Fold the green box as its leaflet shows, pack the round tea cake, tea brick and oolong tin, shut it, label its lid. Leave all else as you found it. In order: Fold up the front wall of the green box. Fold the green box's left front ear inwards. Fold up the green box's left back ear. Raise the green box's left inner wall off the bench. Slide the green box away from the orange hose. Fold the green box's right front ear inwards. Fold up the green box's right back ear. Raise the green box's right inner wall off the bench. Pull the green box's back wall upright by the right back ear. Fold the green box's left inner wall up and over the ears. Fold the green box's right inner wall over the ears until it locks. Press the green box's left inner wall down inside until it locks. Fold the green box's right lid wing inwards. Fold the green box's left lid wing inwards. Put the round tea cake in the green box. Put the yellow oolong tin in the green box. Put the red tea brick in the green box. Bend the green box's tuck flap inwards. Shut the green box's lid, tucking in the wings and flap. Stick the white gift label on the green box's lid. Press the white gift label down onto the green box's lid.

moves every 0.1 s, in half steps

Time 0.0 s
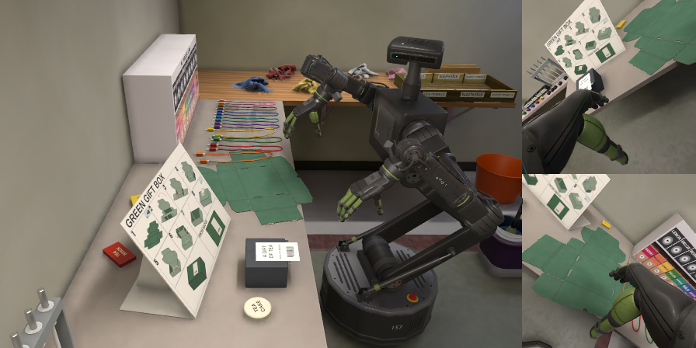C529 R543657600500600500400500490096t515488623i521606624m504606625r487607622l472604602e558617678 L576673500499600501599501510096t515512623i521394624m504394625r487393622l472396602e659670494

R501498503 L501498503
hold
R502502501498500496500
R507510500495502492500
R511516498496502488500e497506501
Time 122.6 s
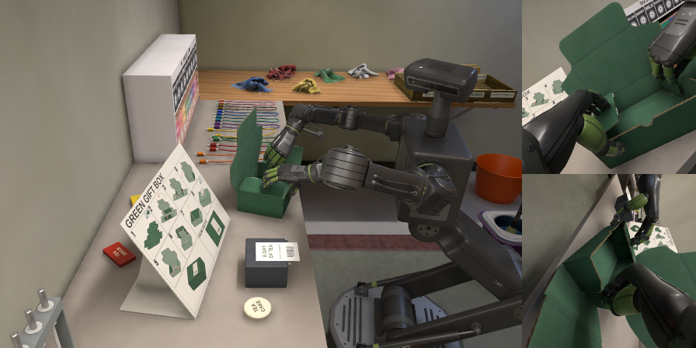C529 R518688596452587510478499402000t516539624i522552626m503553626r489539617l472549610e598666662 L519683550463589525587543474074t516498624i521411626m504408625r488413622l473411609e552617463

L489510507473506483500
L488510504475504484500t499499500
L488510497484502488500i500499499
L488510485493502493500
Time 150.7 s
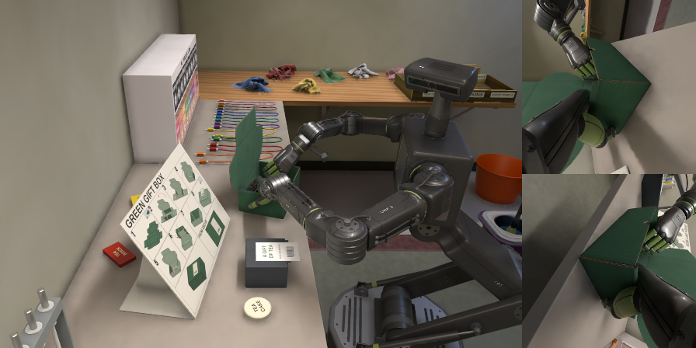C529 R517699596438572532468514406004t513538623i521558623m504558623r487559621l473563609e599671661 L498695543439576525469506405020t513465622i521428625m504431624r487431622l472429609e554655445

L500522500511498512500
Rr500499500 L500526500508498510500
L500526500497500508500t506478491i499512497m500506498
Rr500501500 L499528502487500506500
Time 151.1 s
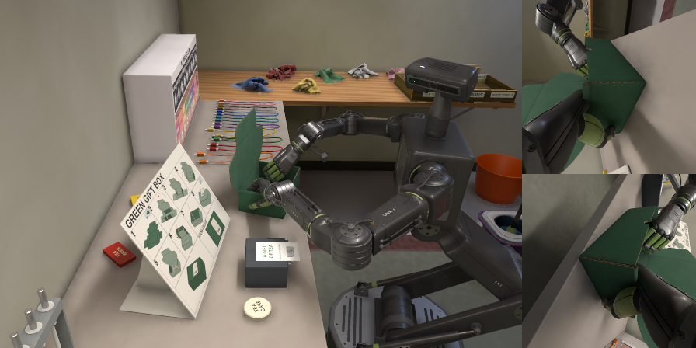C529 R517699596438572532468514406004t513538623i521558623m504558623r488557621l473563609e598671660 L498695543434570527470508405019t512464622i521429625m504432624r487431622l472429609e556657443

Rr500502500 L500528504483502508500
L500528504482502510500t506476490i500514497m501508498r500502500l500503500
Rr500499500 L498528506482500510500
L500530507480500509500
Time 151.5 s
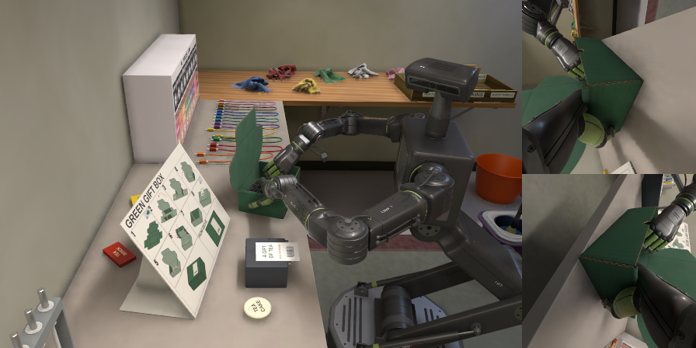C529 R517699596438572532468514406004t513538623i521558623m504558623r488559621l473563609e598671661 L498696543431570518470495405016t512463622i521430624m504434624r487433622l472431609e554655445

L500530507479500508500
Rr499500500 L500530507480500506500
Rr500501500 L498530506486500503500e489498517
Rr500502501
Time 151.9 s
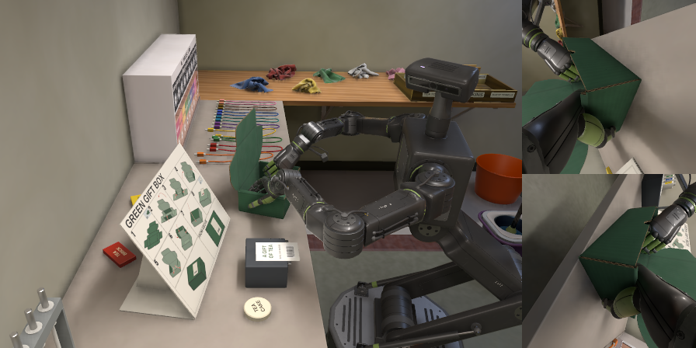C529 R517699596438572532468514406004t513538623i521558623m504558623r488557620l473563609e598671660 L498696544427567511471483406016t512465623i520432624m504436624r487433622l472432609e552653448

hold
Rr500499500
Rr500500499 L498528503
L496522502504500493500
Rr500501500 L496518502516500489500
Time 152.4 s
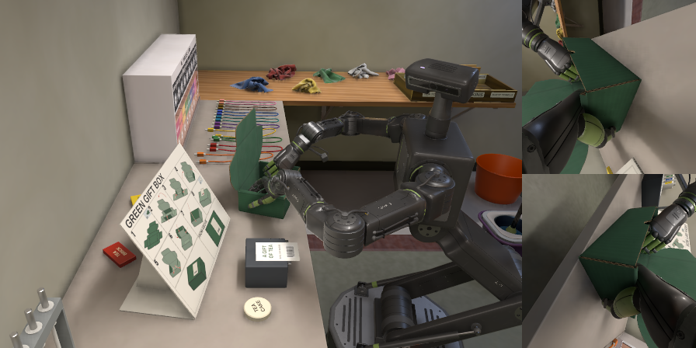C529 R517699596438572532468514406004t513538623i521558623m504558623r488558620l473563609e598671660 L498696544427567512471486405016t512465623i520432624m504436624r487433622l472432609e552653447

Rr500499500 L496512502521502490500
L498506503521502490500
L498502503523502491500
L498498503524502492500m500505498
